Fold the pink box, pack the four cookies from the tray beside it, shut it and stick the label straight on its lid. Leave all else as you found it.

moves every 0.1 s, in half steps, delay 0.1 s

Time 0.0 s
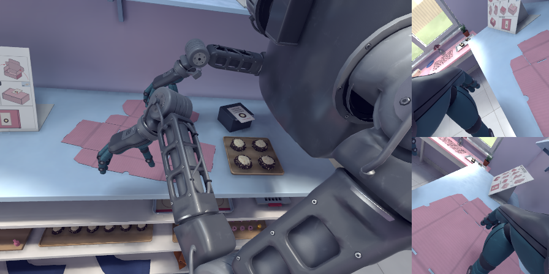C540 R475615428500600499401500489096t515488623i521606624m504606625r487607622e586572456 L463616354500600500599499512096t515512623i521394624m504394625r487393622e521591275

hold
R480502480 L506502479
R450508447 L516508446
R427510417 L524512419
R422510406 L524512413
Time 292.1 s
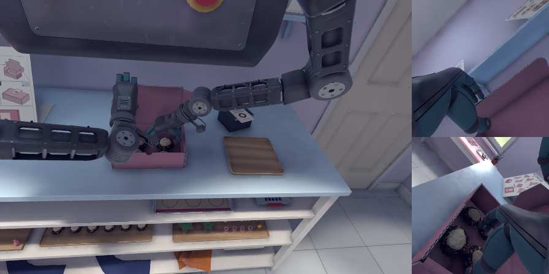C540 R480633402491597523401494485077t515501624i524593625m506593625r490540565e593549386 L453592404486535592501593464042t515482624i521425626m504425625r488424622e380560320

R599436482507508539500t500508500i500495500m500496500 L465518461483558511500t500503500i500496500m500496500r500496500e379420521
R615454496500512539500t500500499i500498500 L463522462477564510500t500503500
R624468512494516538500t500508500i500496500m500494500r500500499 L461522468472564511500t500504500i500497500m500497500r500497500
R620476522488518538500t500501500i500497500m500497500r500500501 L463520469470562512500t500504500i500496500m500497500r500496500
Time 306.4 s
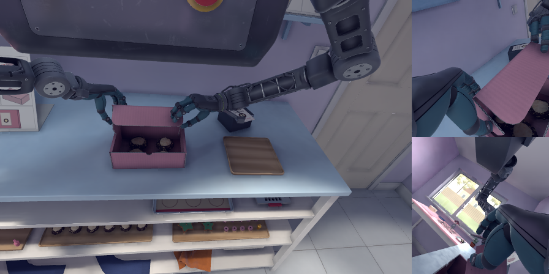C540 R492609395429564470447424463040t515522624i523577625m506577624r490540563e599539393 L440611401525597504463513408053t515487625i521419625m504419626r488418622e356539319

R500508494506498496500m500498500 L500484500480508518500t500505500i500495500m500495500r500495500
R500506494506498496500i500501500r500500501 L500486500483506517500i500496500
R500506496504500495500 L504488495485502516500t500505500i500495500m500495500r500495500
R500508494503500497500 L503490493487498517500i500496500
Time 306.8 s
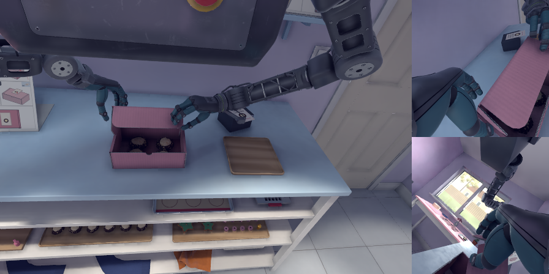C540 R493610394431567473445427460040t515522624i523578625m506577624r490540564e599538393 L440608401512599491459497409064t514492625i521414625m504414626r488413622e355540327

R500508494503500497500 L504494489490494515500t501506500i500494500m500494500r500495500
R500508494506500496500t500499500m500499499 L504496489492492516500r500496499
R500508496 L507496488492490514500t500506500i500495500m500494500r500494499
R500508496504500495500 L507494488492488514500t500505500i500496500m500495500r500495500
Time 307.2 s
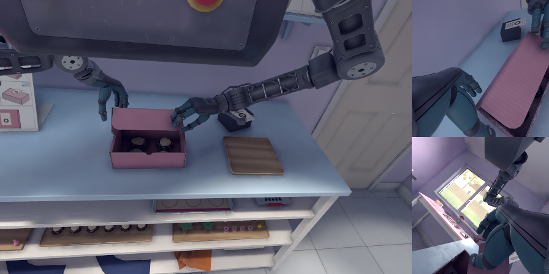C540 R493612393432569475444429457041t515521624i523578625m506577624r490540564e600538393 L440607398502599485465487407076t515498625i521408625m504408626r487407621e359545327

R500508496504500495500 L509498486492486514500t500506500i500495500m500495500r500494500
R501508496504500495500 L516500487494480515500t500503500i500497500r500497500
R500508494503498497500m500499500 L530510490498468510500e559548490
R500508494503498497500 L544518495503456503500r500501500
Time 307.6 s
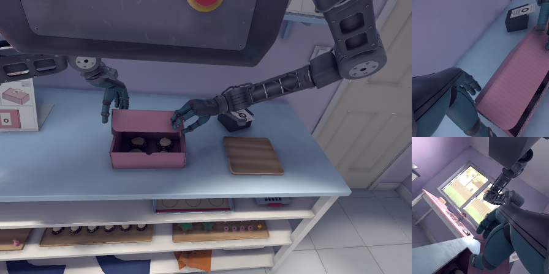C540 R493613392434572477442432455041t515521624i523578625m506576624r490541564e601537393 L443607396496598482480481404086t515504625i521403625m504403626r487402621e368553326

R500508496505500498500r500499500 L552524498506448500500t500495501i500503501m500501500
R500508496506500496500m500500501 L551524496507448498500t500499500i500501500
L533518497506466500500t500493501i500504501
R498502499 L515508499t500490501i500506501m500502500r500505500
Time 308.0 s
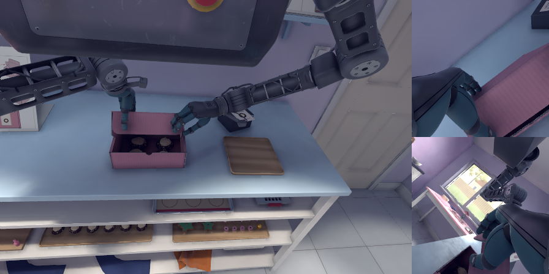C540 R494614391436574480441435452041t515521624i523578625m506577624r490540564e601537393 L453611395502599486512485402082t515501625i521404626m504403626r487403622e384562320

L502502501500498500500t500495501i500503501m500501500
Rm500501500 Li500503500
Rr500501500 Li500504500m500501500
L503508499506500500500
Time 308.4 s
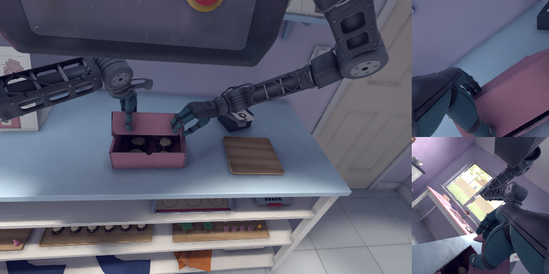C540 R494614391436574480441435453041t515521624i523578625m506577625r490540564e601537392 L453611396502599486514486402077t515497626i521405626m504404626r488408621e385562320

L510522497516500502500
L513536494526500504500i500502501
Rt500500499 L514544492537500505500t502498500i501501500r500501500
R512494502 L508546490538500506500e496490477
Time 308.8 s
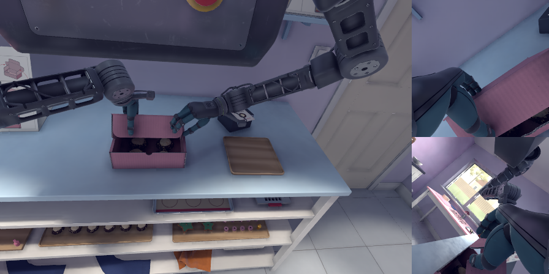C540 R494614392436574480441435453042t515521624i523578625m506577625r490540564e601537393 L455617396500600503514503401077t514498626i520406626m504405626r488408621e385561316

R537484505 L503546493537500505500
R560474510t500498501 L502544494528502504500i500502500
R571470510t500496501i500501500r500500501 L504542489518502503500t501496500m500501500r500501500
R555474506t500495501m500501500r500500502 L503534486506500500500
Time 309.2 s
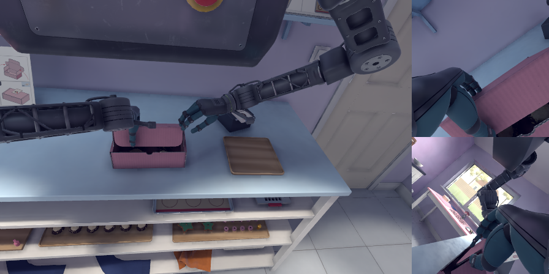C540 R503610393436574480440435453044t515519624i523578625m506578625r490541564e607530390 L455625395497597523513523404077t515498625i521406625m504405626r488409621e385560313

R531486503 L502520490490500498500
L500506494475500497500t500499500i500502500
L500500496467500496500t500501500i500501500m500501500
R499500502t500499500m500500501 L500504496463500495500
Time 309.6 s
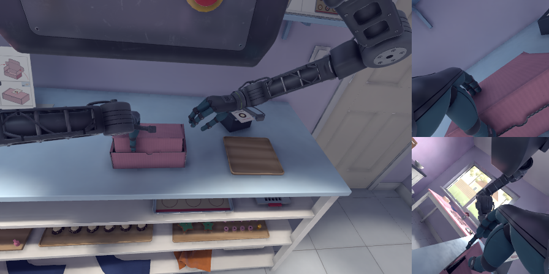C540 R507608393436574480441435453048t515516624i523579625m506578625r490541566e609527389 L456627393498599511514511402078t515497625i521406625m504403625r488409621e386561313

L500510496462500494500t500499500
L500512500463500495500t500502499i500502500m500501500r500497500
L501512503472500496500t500492500i500507501m500504500
L500512504482500497500t500482500i500512501m500508500r500499500
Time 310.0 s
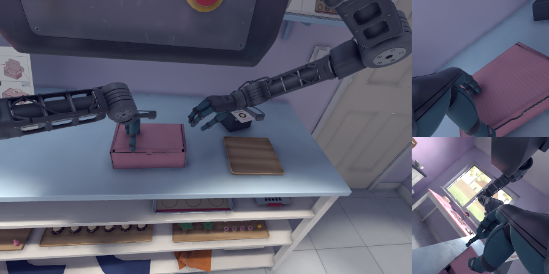C540 R507608394436574480441435453048t515515624i523579625m506578626r490541566e609527390 L456629392502599488514488402077t515497625i521409625m504402625r488407622e387563318

L499512502t501471498i500517500m500512500
L500512500t501483498i500510499r500502500
L500512500t500516499i500491499m500502500r500501500
Lm500499501
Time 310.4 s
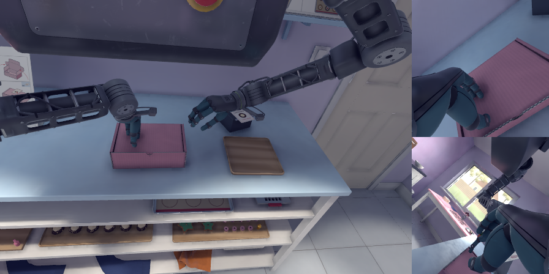C540 R507608394436574480441435453048t515515624i523579625m506578626r490541566e609527390 L456630393502599485514485402046t516477624i521421625m504412624r488409621e388563319

R501500498 L499510497i500487500m501497502
Li501487500
Li501487500m501497502
Li501487499
Li501486498m501497501
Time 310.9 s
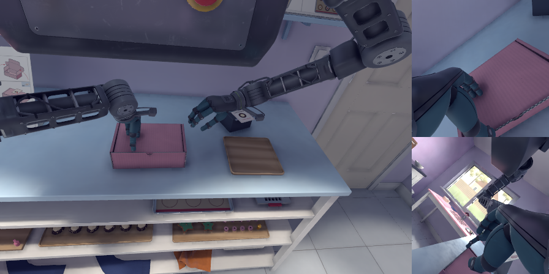C540 R507608393436574479441435453048t515515624i523579625m506578626r490541566e609527390 L456630392502599486514486402069t515497624i521415626m504411625r488409621e388563318

Li500487498m501497501
R519500512497514497500t500501500i500499500m500499500 L496498499i500489499m501496501e491498507
R553504531494538493500 L491474496496504499500
R581506546490556492500t500503500m500498499 L482456504497518501500t500498500i500503500m500499501r500502500
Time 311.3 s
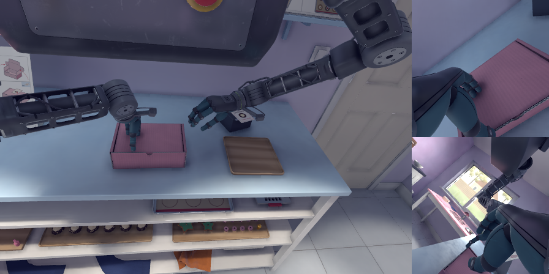C540 R509608395435574483437435457048t515516624i523578625m506578626r490541566e611524387 L455629392502599485513485402077t515497624i521401624m505408626r488409621e386563319

R590506551490564492500t500509499i500496500m500495499r500500499 L476456512497538501500i500509501m499503500
R588506555490564492500t500504500i500498500m500498500r500499500 L473470522497554501500t500496500m499504499r500504500
R587506552489564489500t501512498i500493499m500494499r500500498 L474484522497562501500i500508501m500504499
R587506552489564489500t500501500i500499500m500499500r500500501 L477494521499562502500t500496500i500506500m500505499r500504500
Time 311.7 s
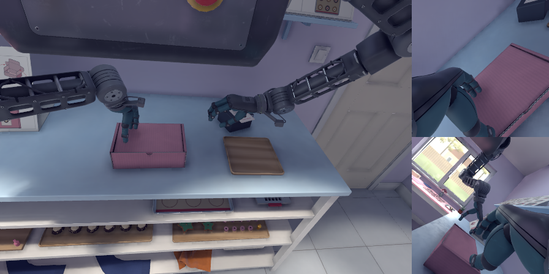C540 R527610406438578505422438494038t515522624i523575625m506575625r490540565e617512380 L451622395497599484486484402070t516494624i521409625m504411626r488412621e374558326

R585506551489564489500t500506499i500496500m500496499r500500499 L480498520499562502500i500505500
R585506553491564490500t499497501i500501501m500501501r500500501 L480498520497562501500t500489500i500504500r500503500
R582504554491566490500t499496501i500499501r500500501 L479498522497562501500t499498500m500502500
R582506554491566490500t500498501m500500501 L477500521497562501500t500490500i500506500m500503500r500503500
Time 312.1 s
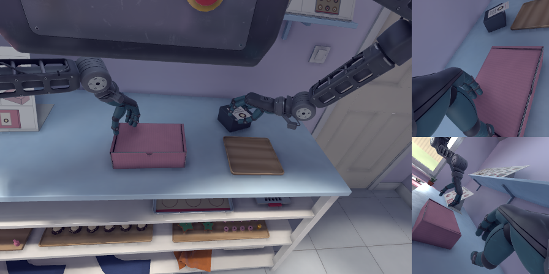C540 R545611418450584524424445534032t515525624i523573625m506572625r490540565e620503378 L446621399489598486445482418057t515488624i521415625m504415625r488415621e363551337

R582506554488566491500t500498500i500498500 L478500519497562501500t500501500i500503500m500503500
R583506557490564492500t500502500 L480500520497562501500t500491500i500505500r500504500
R583504557491564490500t500508499i500495499m500497499r500500498 L479500522497562501500t500502500i500501500m500503500
R565504544493552491500t500502500i500498500m500499500r500500499 L480500520497562501500t500493500i500505500m500502500r500504500
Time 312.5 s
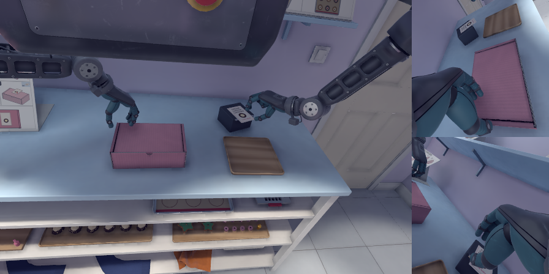C540 R563613429470589535444454568032t515524624i523571626m506571625r490540566e620498378 L442621403483598491416481449048t515482624i521420625m504418625r488419622e357545349

R532502523496528494500t500499500m500499500r500500501 L478498519499562502500t500502500i500502500m500504500
Ri500501500r500500501 L482500514499550502500t500494499i500504500m500501500
Rr500500501 Lt500503500i500499500m500502500
L499500502498508499500i500499500
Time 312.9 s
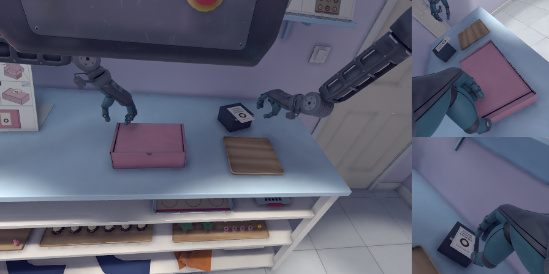C540 R569613434479591537455458579030t515525624i523569625m506570625r490540566e620497378 L438621407479598498403479484043t515480624i521424625m504421625r488422622e356542356

hold
hold
hold
hold
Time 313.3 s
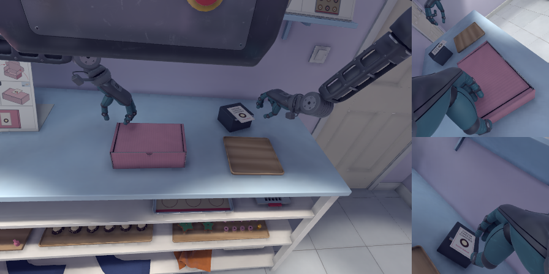C540 R569613434479591537455458579030t515524624i523569625m506570625r490540566e620498378 L438621407480598497403480486046t515483624i521422625m504422625r488422622e356542356

R499528504521500512500t500503500i500499500m500499500
R498558506540500524500t501507499i500497499m500497499r500500497e482620487
R494580500551500530500t500501500i500499500m500499500r500500499e463658484
R492576503553500531500t500504499i500497499m500497499r500500499
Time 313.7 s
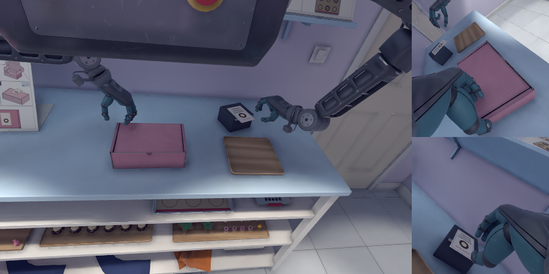C540 R568622435468577556462436567024t515529624i523568625m506568625r490540564e617516376 L438621406480598497403480486046t515483624i521422625m504422625r488422622e356542356

R492572505548500527500t500499500i500501500m501500500r500500502
R488566508540500524500t500498501i500500501m500499501
R485546524529500515500t500500501m500500501r500500501 L500500500
R480526535514500508500t500506499i500497500m500497499r500500498
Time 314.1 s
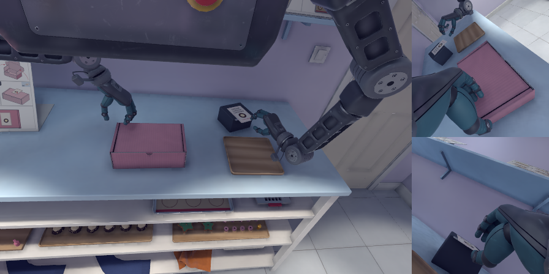C540 R565633438456551574475414545026t515527624i524568626m506567625r490540566e601544374 L438621406480598497403480486046t515483624i521422625m504422625r488422622e356542356

R483510539t500499500i500499500m501500500r500500501
R486504531m500501500r500500501
R486502525r500500501
R488500525t500502500i500496500m500497500
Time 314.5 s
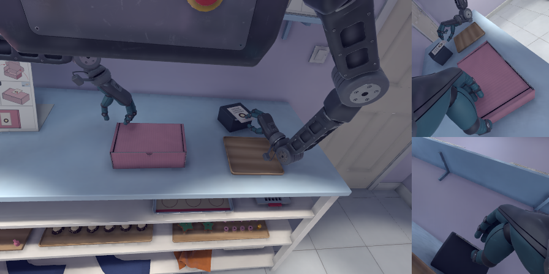C540 R562635445456550575475413543025t515527624i524567626m506568625r490540566e597548377 L438621406480598497403480486046t515483624i521422625m504422625r488422622e356542356

R491500518t500504500i500494500m500495500
Rt500505500
Rt500504500i500494500m500495500
Rt500503500i500494500m500495500
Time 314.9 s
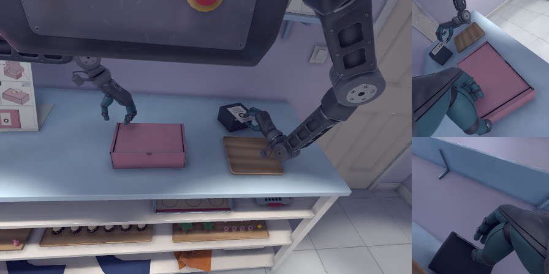C540 R560635447457550575475413543015t515532624i524560626m506562625r490540566e597548378 L438621406480598497403480486046t515483624i521422625m504422625r488422622e356542356

Rt500503500i500494500m500495500
Rt500504500i500494500m500495500
Ri500494499m500495500
Rt500504500m500495500
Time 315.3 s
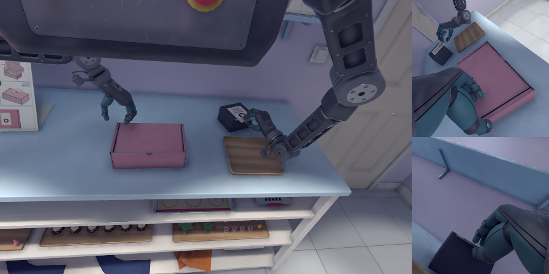C540 R560635447457550575475413543004t515535624i524553626m506556625r490540566e597548378 L438621406480598497403480486046t515483624i521422625m504422625r488422622e356542356

Rt500504500i500498500m500495500
Rt500505500i500499500m500496500
Rt500504500m500499500
Rt500505498i499496498m499498498
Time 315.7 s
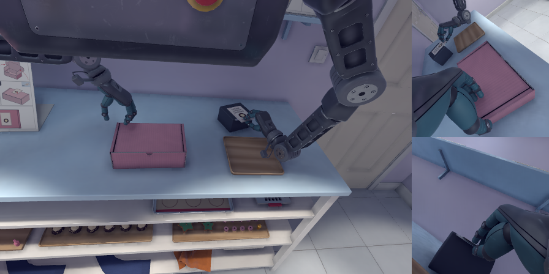C540 R561635447457550575475413543001t515537625i524553626m507553626r490540566e597548377 L438621406480598497403480486046t515483624i521422625m504422625r488422622e356542356

Rt500509496i498494497m499496497r500500497
Rt501512495i498493497m499494496
Rt501511496m500494497r500500497
Rr500500497
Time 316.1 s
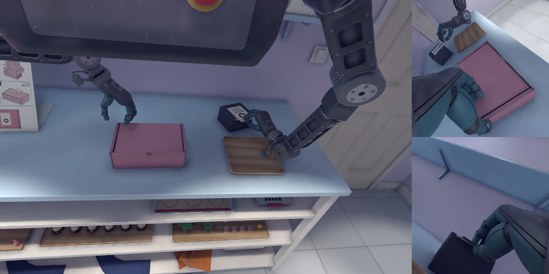C540 R560634447456550575475413543000t515538624i524552625m506552625r490540563e597548378 L438621406480598497403480485046t515483624i521422625m504422625r488422622e356542356

hold
Rr500500497
Rr500501497
R501498498
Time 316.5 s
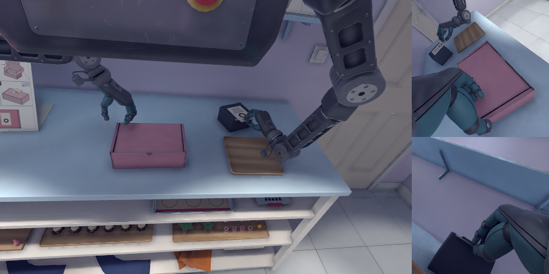C540 R560634447456550575475413543000t515539624i524552625m507552625r490541560e597548378 L438621406480598497403480486046t515483624i521422625m504422625r488422622e356542356

R501488496r500501497
R503478493
R507468488
R512462481t501509497m499496498r500501499
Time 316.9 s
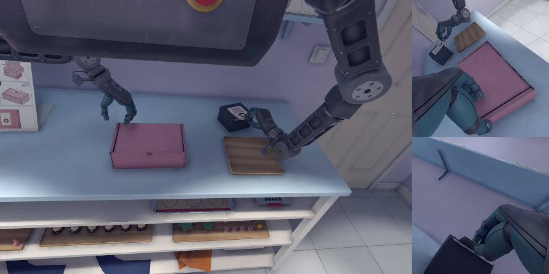C540 R561631446457550575475413543000t515540623i524551625m507551624r490541557e601544377 L438621406480598497403480486046t515483624i521422625m504422625r488422622e356542356

R512456481
R512450479
R514444473
R518440470
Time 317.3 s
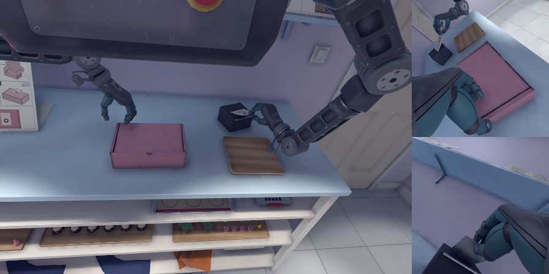C540 R564621442457550575475414544000t515540623i524551625m506551624r490542556e609534375 L438621406480598497403480486046t515483624i521422625m504422625r488422622e356542356

R518438468
R515446471
R510468485
R502488494
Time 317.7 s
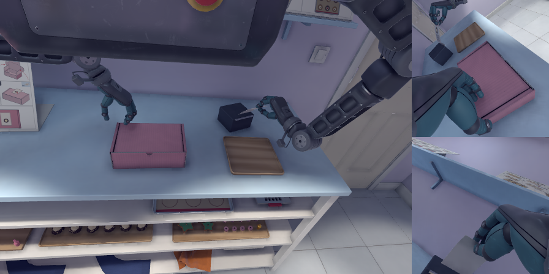C540 R567610437457550575475414544000t515540623i524551625m506551624r490542556e615523374 L438621406480598497403480486046t515483624i521422625m504422625r488422622e356542356

hold
hold
R461500485500504500500e497506503 L500500496
R420498470500508500500 L501498492
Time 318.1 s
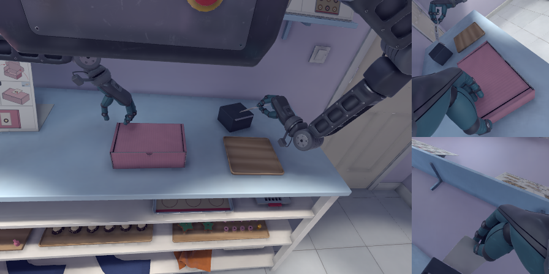C540 R565610436458550575475413544000t515540623i524551625m506551624r490542556e614523374 L438621406480598497403480485046t515483624i521422625m504422625r488422622e356542356

R393496460500512500500 L499498491
R396496459500512500500
R398494459500512500500 L500500500
R396494459500512500500
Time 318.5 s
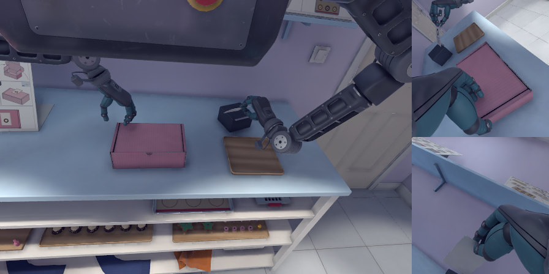C540 R544609428464550579479413546000t515540623i524551625m506551624r490542556e612530371 L438621405480598497403480485046t515483624i521422625m504422625r488422622e356541355

R395494460500512500500
R397494461500512500500
R397494461500512500500e459562478
R398496459500512500500
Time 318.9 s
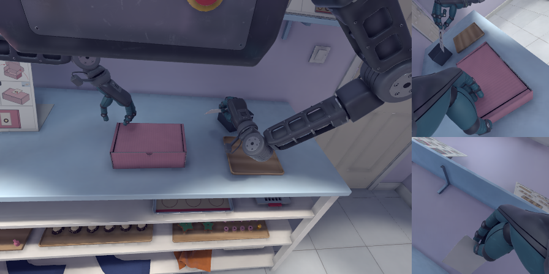C540 R523607420472550582483414548000t515540623i524551625m506551624r490542556e605541366 L438621405480598497403480486046t515483624i521422625m504422625r488422622e356542355

R399496462500510500500
R403496461500510500500
R410498466500510500500
R416502468500508500500
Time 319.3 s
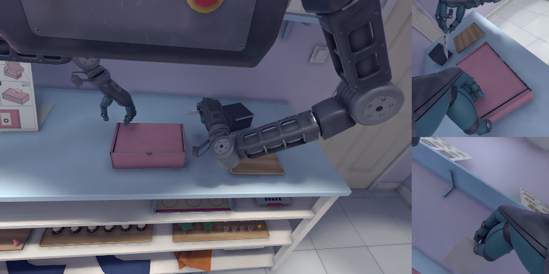C540 R504606412478550584487413548000t515540623i524551625m506551624r490542556e593553359 L438621405480598497403480486046t515483624i521422625m504422625r488422622e355542355

R421504470500508500500e436544478
R425504472500506500500
R429504473499506502500
R435506473500506500500
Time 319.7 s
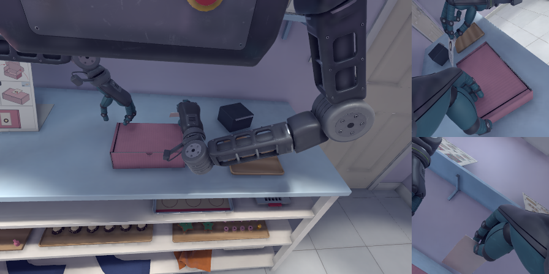C540 R488607407482550585490413549000t515540623i524551625m506551624r490542556e580562354 L438621405480598497403480486046t515483624i521422625m504422625r488422622e356541355

R437506474500506500500
R436508476500506500500
R436508476e435524484
R440506477498504499500e440520488
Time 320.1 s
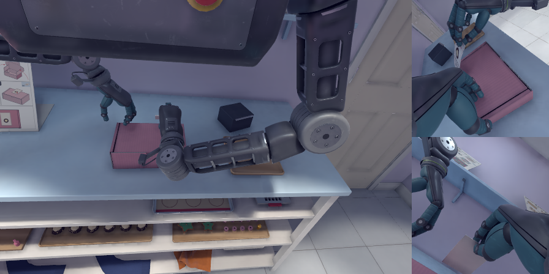C540 R476608402486549586492413549000t515540623i524551625m506551624r490542556e567567350 L438621405480598497403480486046t515483624i521422625m504422625r488422622e356542355

R463504486
hold
R500500500500500500500
Rt500508498i498494498r500501500
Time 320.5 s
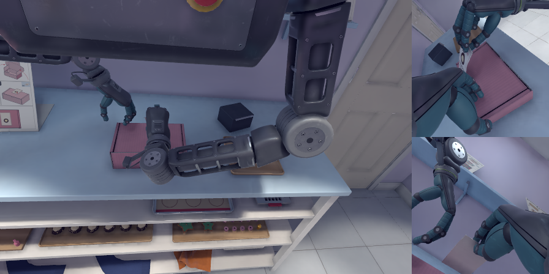C540 R471609400487550586492413549000t515540623i524551625m506551624r490542556e562569349 L438621405480598497403480486046t515483624i521422625m504422625r488422622e355542355

hold
R501506498500502500500
R500518496500504500500
R497526490500506500500
